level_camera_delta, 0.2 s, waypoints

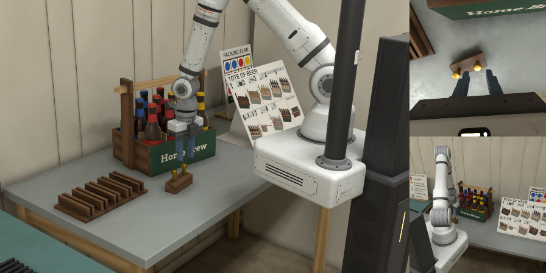R -48 628 1492, 0 100 0, 74 0 67, 33. Base. Camera 733, 1 35 94, 100 -2 0

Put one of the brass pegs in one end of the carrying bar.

R497517503 B500500500
